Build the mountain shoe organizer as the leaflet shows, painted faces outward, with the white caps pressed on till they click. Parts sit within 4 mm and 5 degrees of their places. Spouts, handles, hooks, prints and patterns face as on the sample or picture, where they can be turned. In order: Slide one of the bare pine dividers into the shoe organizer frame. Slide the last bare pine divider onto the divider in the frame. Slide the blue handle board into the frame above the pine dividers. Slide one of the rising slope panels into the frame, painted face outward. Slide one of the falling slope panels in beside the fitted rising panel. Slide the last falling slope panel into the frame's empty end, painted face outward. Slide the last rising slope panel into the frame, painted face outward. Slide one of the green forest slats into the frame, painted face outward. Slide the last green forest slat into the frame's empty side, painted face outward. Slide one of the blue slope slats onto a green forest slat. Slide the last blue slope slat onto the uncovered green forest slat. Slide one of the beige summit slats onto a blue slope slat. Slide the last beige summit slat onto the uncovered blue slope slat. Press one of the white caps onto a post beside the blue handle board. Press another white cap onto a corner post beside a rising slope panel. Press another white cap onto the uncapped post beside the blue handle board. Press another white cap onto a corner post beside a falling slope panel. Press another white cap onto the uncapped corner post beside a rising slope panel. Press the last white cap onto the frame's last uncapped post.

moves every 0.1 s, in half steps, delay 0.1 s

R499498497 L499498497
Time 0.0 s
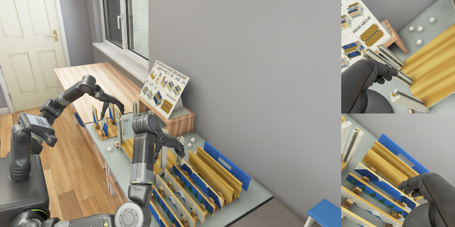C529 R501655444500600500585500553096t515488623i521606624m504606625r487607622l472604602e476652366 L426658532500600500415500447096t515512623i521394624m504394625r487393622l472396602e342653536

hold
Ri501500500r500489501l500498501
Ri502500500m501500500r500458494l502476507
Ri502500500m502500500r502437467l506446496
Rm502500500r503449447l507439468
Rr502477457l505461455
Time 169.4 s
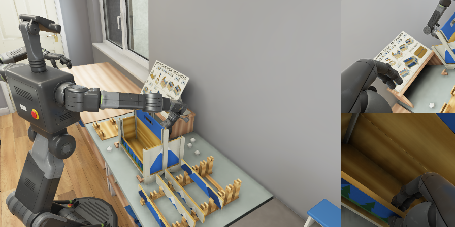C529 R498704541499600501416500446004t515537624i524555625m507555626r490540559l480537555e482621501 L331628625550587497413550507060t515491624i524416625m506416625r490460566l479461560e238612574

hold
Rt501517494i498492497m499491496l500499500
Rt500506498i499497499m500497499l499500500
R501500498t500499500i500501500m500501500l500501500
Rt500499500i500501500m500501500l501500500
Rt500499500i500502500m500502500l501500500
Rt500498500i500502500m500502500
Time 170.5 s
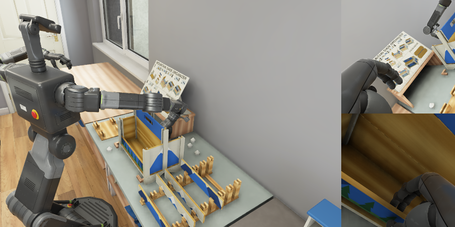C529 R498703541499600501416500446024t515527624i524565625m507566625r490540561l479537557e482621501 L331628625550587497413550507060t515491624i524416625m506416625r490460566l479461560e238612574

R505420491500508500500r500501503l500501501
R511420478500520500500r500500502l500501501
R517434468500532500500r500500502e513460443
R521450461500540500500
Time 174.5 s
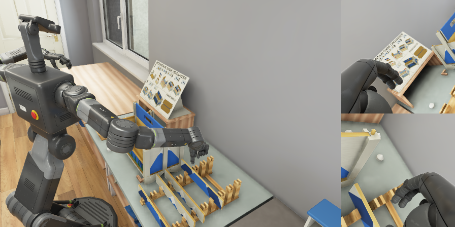C529 R536682473499600500547500588036t515521624i524572625m507572625r490541566l478539560e462611418 L331628625550587497413550507060t515491624i524416625m506416625r490460566l479461560e238613574

R521530464500542500500
R521530464500542500500
R521530464498540499500
R519528467498538499500
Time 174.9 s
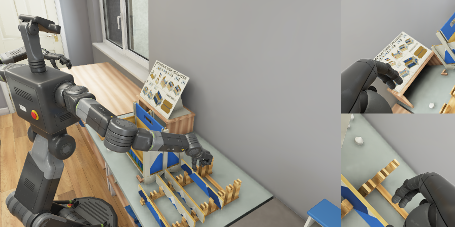C529 R540688465499600500570500571036t515521624i524572625m507572625r490541566l478539560e461610417 L331628625550587497413550507060t515491624i524416625m506416625r490460566l479461560e238613574

R516524472500534500500
R512518479500526500500
R510512487500518500500
hold
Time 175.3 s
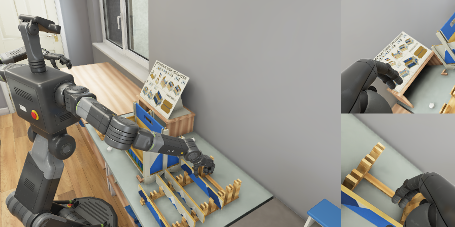C529 R543693460499600501583500555036t515521624i524572625m507572625r490541566l478539560e462608418 L331628625550587497413550507060t515491624i524416625m506416625r490460566l479461560e238613574

hold
hold
R497506501t500502500i500497500m499497500
R497516498t500505500i500495500m499495500
R497528498
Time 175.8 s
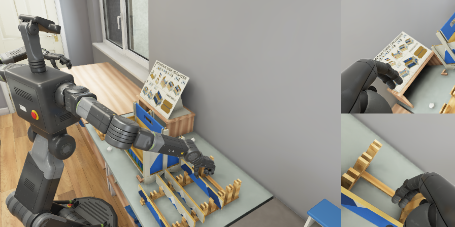C529 R544694459499600501585500553035t515522624i524572625m507572625r490541566l478539560e462608418 L331628625550587497413550507060t515491624i524416625m506416625r490460566l479461560e238613574

R499532502t500504500i500495500m500495500
R499532502t500504500i500495500m500495500
R499528502i500495500m500495500
R499522502t500504500i500495500m500495500
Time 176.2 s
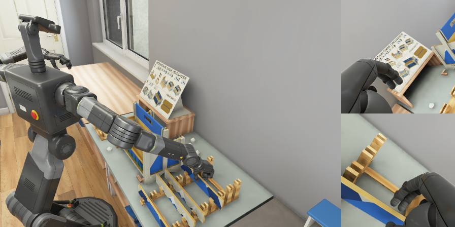C529 R543700459499600501585500553023t515527624i524565625m506565625r490541566l478539560e464609420 L331628625550587497413550507060t515491624i524416625m506416625r490460566l479461560e238613574

R499516502498500499500t500504500i500495500m500495500
Rt500504500i500495500m500495500
Rt500504500i500495500m500495500
Rt500504500i500497500
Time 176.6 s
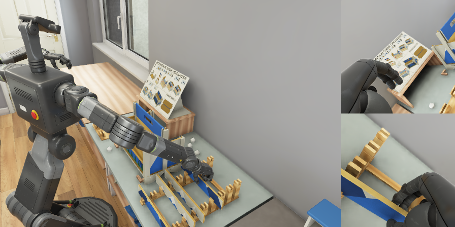C529 R543703459500600500585500553012t515532624i524559625m506559625r490541566l478539560e465610421 L331628625550587497413550507060t515491624i524416625m506416625r490460566l479461560e238613574

Rt500504500
Rt500505499i499497499m500498499
R501500503t501516494i498491497m500492496r500500498l501501498
Rt503526489i497486494m499487493r500500497
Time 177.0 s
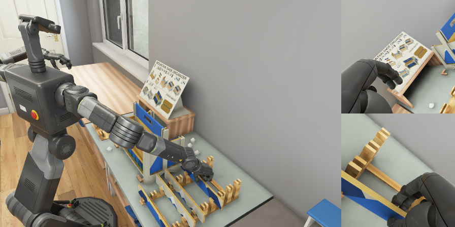C529 R543703459500600500585500553007t515535625i524557626m506557625r490541566l478539560e465610421 L331628625550587497413550507060t515491624i524416625m506416625r490460566l479461560e238613574

Rt502521491i498488495m499489494l501500497
Rt502520492i498488495m499489495r500500497l501500497
Rt502519493i498489496r500500497
Rt502518493m500490495r500500497l500500498
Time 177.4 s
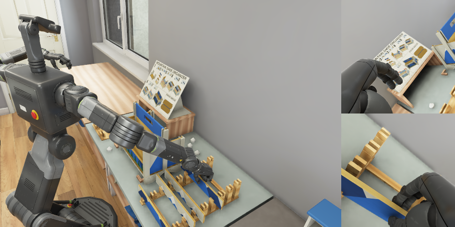C529 R543703459500600500585500553004t515537624i523555625m505555625r490540563l479539557e465610421 L331628625550587497413550507060t515491624i524416625m506416625r490460566l479461560e238613574

Rm500490495l502497501
hold
hold
hold
Rl501500501
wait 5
R499486502
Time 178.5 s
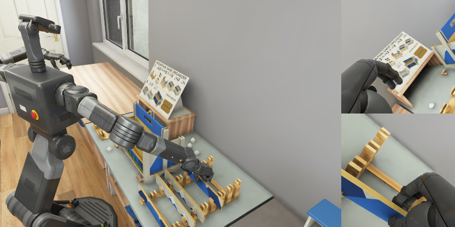C529 R543703459500600500585500553004t515536624i523555625m506555625r491540560l481536557e465610421 L331628625550587497413550507060t515491624i524416625m506416625r490460566l479461560e238613574

R499468502
R501438503500498500500
R500412504500496500500e467490469
R496392511500490500500
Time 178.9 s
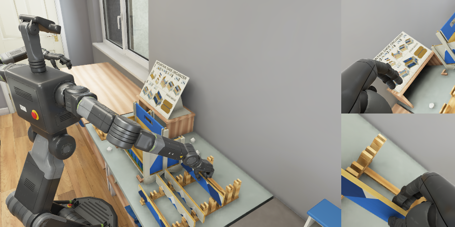C529 R543696459500600500584500554004t515536624i523555625m506555625r491540560l481536557e463609419 L331628625549587497413550507060t515491624i524416625m506416625r490460566l479461560e238613574

R493382516500486500500
R490378520500482500500
R489378522500480500500
R489378522500478500500
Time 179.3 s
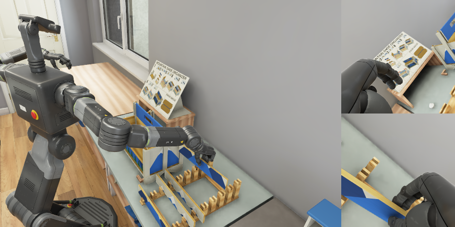C529 R542674461500600500579500561004t515536624i523555625m506555625r491540560l481536557e457607413 L331628625550587497413550507060t515491624i524416625m506416625r490460566l479461560e238613574

R491378523499478502500
R491378523501480503500
R490380524502478501500e511504509
R485396529500472500500
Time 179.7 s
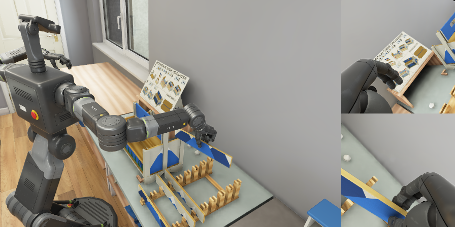C529 R539650465500600500569500572004t515536624i523555625m506555625r491540560l481536557e455605412 L331628625549587497413550507060t515491624i524416625m506416625r490460566l479461560e238613574

R482416534500464500500
R481444540499460502500
R482466543500458500500
R480486542500458500500
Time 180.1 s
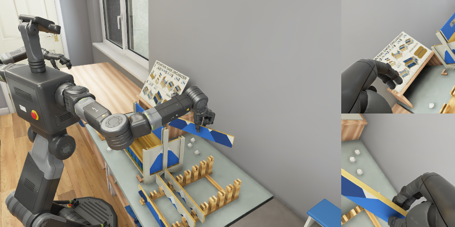C529 R536635471500600500551500586004t515536624i523555625m506555625r491540560l481536557e459606416 L331628625550587497413550507060t515491624i524416625m506416625r490460566l479461560e238613574

R479492539500458500500
R478496541499458502500
R480498542500458500500
R480500542500458500500
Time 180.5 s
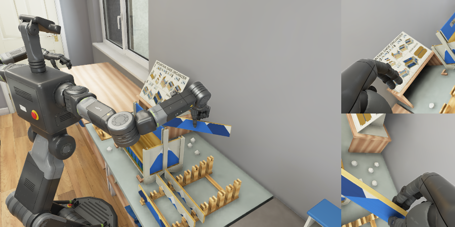C529 R532634479500600500524500597004t515536624i523555625m506555625r491540560l481536557e464606420 L331628625550587497413550507060t515491624i524416625m506416625r490460566l479461560e238613574

R480500542500458500500
R480498542500458500500
R480498542500458500500
R480498542500458500500
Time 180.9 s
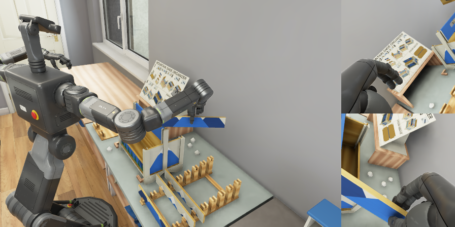C529 R528634486501600500496500600004t515536624i523555625m506555625r491540560l481536557e468606425 L331628625550587497413550507060t515491624i524416625m506416625r490460566l479461560e238613574

R480498542499458502500
R480498542499458502500
R478500541500458500500
R478500541500458500500
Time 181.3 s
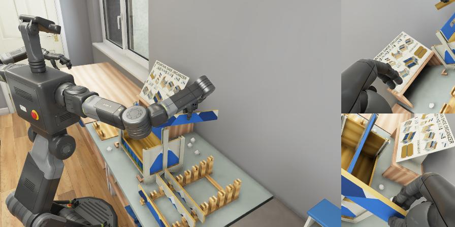C529 R524634494500600500468500595004t515536624i523555625m506555625r491540560l481536557e473606432 L331628625549587497413550507060t515491624i524416625m506416625r490460566l479461560e238613574

R478498541500458500500
R480498542500458500500
R481498540500458500500
R478498541500458500500
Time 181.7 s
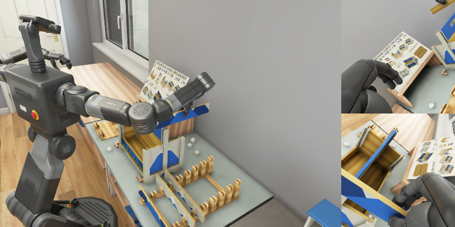C529 R520634501500600500443500582004t515536624i523555625m506555625r491540560l481536557e478606439 L331628625549587497413550507060t515491624i524416625m506416625r490460566l479461560e238613574

R478498541500458500500e519494546
R479498539498458499500e516494547
R481498540500458500500e515494549
R479500539500458500500e515496549
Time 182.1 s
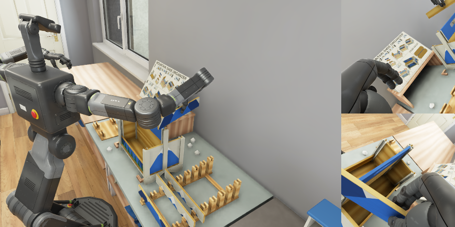C529 R516634509501600500422500562004t515536624i523555625m506555625r491540560l481536557e482606448 L331628625550587497413550507060t515491624i524416625m506416625r490460566l479461560e238612574

R478498541500458500500
R478498541500458500500
R479500539500458500500
R479504539500458500500e506480545
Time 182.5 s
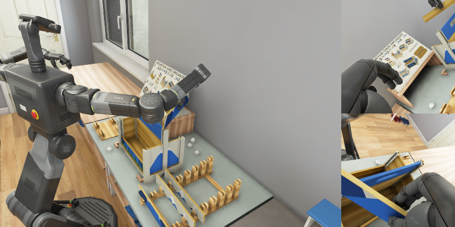C529 R512634517500600501407500538004t515536624i523555625m506555625r491540560l481536557e485605458 L331628625549587497413550507060t515491624i524416625m506416625r490460566l479461560e238612574

R479506539500458500500e505466543
R479510539500458500500e502460540
R479514539500458500500e501470545
R479524539500458500500e502480548
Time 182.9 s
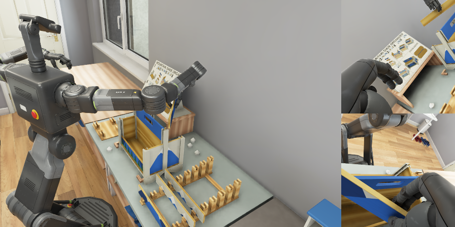C529 R508636524500600501400500510004t515536624i523555625m506555625r491540560l481536557e486600466 L331628625549587497413550507060t515491624i524416625m506416625r490460566l479461560e238612574

R479532539500458500500e502494548
R478546538500458500500e504504549
R479556536500458500500
R480562537501458498500
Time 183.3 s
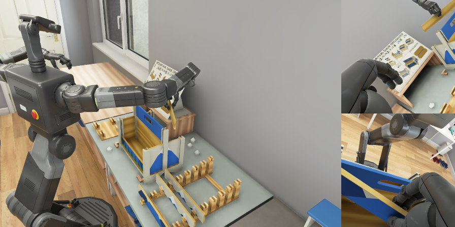C529 R504643531500600501402500482004t515536624i523555625m506555625r491540560l481536557e486598476 L331628625549587497413550507060t515491624i524416625m506416625r490460566l479461560e238613574

R480562537501458498500
R481560535500462500500
R482556531500466500500
R487542522500474500500
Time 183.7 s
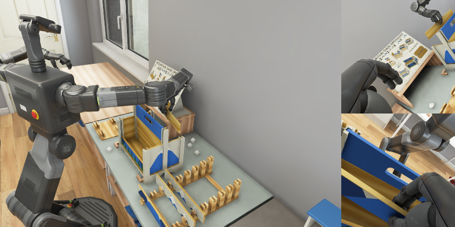C529 R500656539500600501410500456004t515536624i523555625m506555625r491540560l481536557e486602485 L331628625549587497413550507060t515491624i524416625m506416625r490460566l479461560e238613574

R491526515502482501500
R496512507
hold
hold
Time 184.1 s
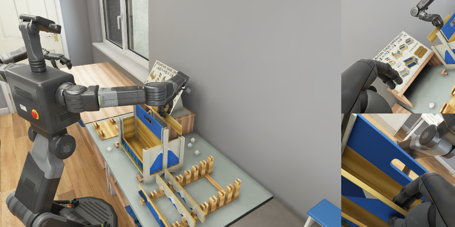C529 R498661542500600501416500446004t515536624i523555625m506555625r491540560l481536557e486605490 L331628625549587497413550507060t515491624i524416625m506416625r490460566l479461560e238613574

hold
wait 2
R500498496
hold
hold
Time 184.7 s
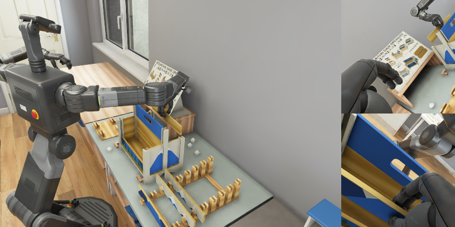C529 R498661541500600501415500447004t515536624i523555625m506555625r491540560l481536557e486605490 L331628625550587497413550507060t515491624i524416625m506416625r490460566l479461560e238613574

hold
R498500499498498499500
R497502501497498498500
R497504501496498500500
R497504501496498500500
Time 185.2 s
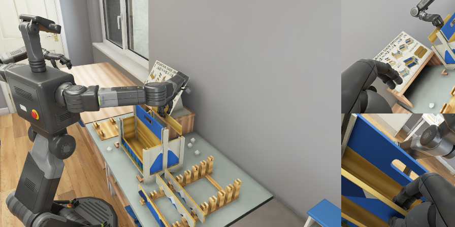C529 R498661541500600500416500446004t515536624i523555625m506555625r491540560l481536557e486605490 L331628625550587497413550507060t515491624i524416625m506416625r490460566l479461560e238613574

hold
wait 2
R501500498
R501502498
R500508500e498494503
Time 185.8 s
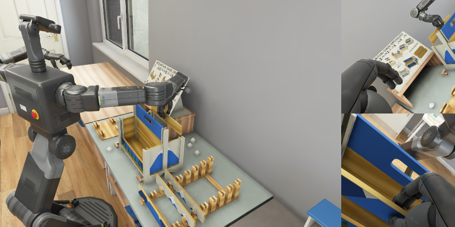C529 R498662541500600498416499445004t515536624i523555625m506555625r491540560l481536557e486605491 L331628625550587497413550507060t515491624i524416625m506416625r490460566l479461560e238613574

R500514500e500498504
R500516500
R501520498
R501524498
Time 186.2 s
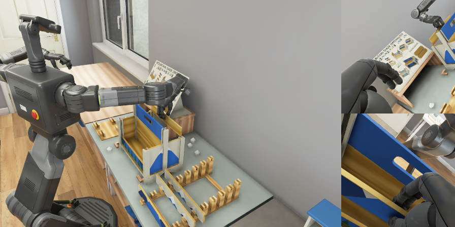C529 R498664542500600498416499445004t515536624i523555625m506555625r491540560l481536557e486605492 L331628625550587497413550507060t515491624i524416625m506416625r490460566l479461560e238613574

R501528498
R500520500
hold
hold
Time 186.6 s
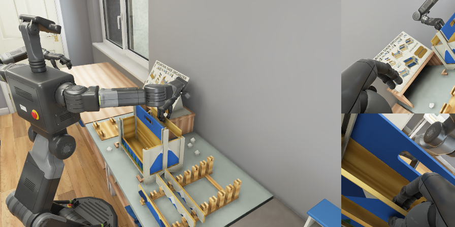C529 R498669541500600498416499445004t515536624i523555625m506555625r491540560l481536557e485607492 L331628625550587497413550507060t515491624i524416625m506416625r490460566l479461560e238613574

hold
R499508497
R499520497
R501542498
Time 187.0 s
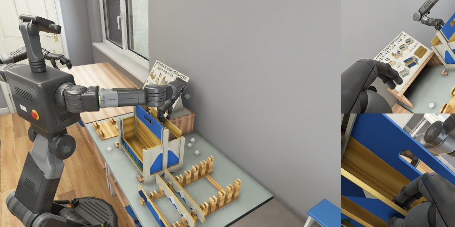C529 R498671542500600498416499445004t515536624i523555625m506555625r491540560l481536557e485608492 L331628625550587497413550507060t515491624i524416625m506416625r490460566l479461560e238613574

R501558498
R501568498
R499568497e497528517
R499562497e495522516
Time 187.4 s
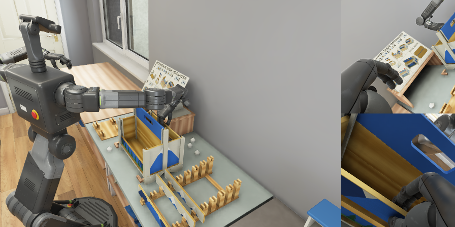C529 R498682542500600498416499445004t515536624i523555625m506555625r491540560l481536557e485613494 L331628625549587497413550507060t515491624i524416625m506416625r490460566l479461560e238613574

R501552498
R501536498
R500524500
hold
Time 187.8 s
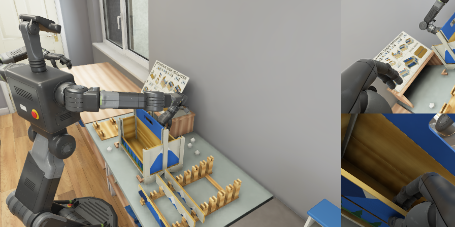C529 R498692541500600498416499445004t515536624i523555625m506555625r491540560l481536557e484617497 L331628625550587497413550507060t515491624i524416625m506416625r490460566l479461560e238612574

hold
hold
R499500497t501514495i499492497m500493496l500500501
Rt500505499i500497499m500497499l499500500
Rt500499500i500501500m500501500l501500500
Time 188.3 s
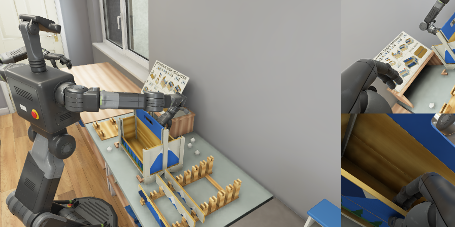C529 R498693542500600498416499445004t515536624i523555625m506555625r491540560l480536557e484618497 L331628625550587497413550507060t515491624i524416625m506416625r490460566l479461560e238612574

R501500498t500499500i499502500l501500500
Rt500499500i499502500m500502500l501500500
R501498498t500498500i500502500m500503500
R501486498t500495500i500507500m500507500r500500501
R501466498t500489500i501512500m500512500r500500502l499502502
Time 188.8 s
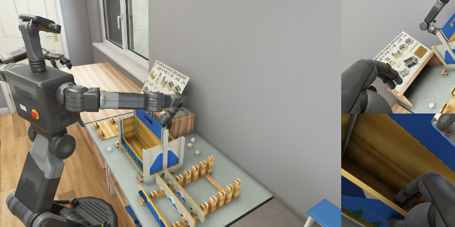C529 R498693541500600498416499445009t515533624i523557626m506557625r491540560l480536557e484618497 L331628625550587497413550507060t515491624i524416625m506416625r490460566l479461560e238612574

R500436500t500489500i501513500m500513500r500500504
R500412500r500500504
R501392498t500497500r500500502e508452482
R499382497r499500502l500501501e506446482 Le500500500
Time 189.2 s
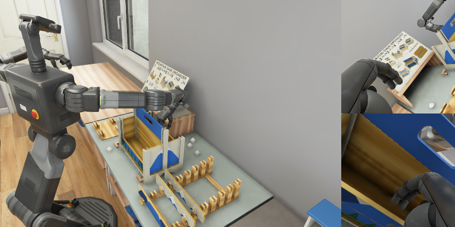C529 R498682542501600498416500445034t515522624i524571625m506571625r491540564l479538559e485613494 L331628625550587497413550507060t515491624i524416625m506416625r490460566l479461560e238612574

R499376497e502444485
R500374500e499436495
R500386500r500500501e493424500
R500396500e487414506
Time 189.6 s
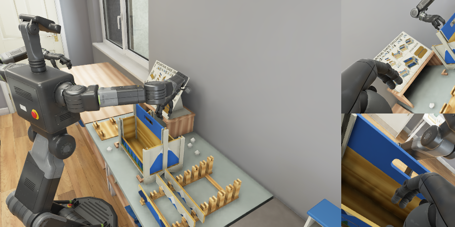C529 R498659541501600499416500445036t515521624i524572625m506572625r490540565l479539560e485602491 L331628625550587497413550507060t515491624i524416625m506416625r490460566l479461560e238612574

R501422498e485424510
R501448498e488446509
R501476498e492474505
hold
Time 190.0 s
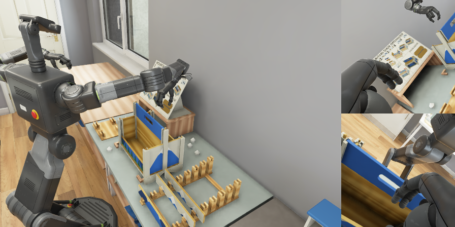C529 R498643541500600498416500445036t515521624i524572625m506572625r490540566l479539560e483588492 L330628625550587497413550507060t515491624i524416625m506416625r490460566l479461560e238613574

hold
hold
hold
B499497497
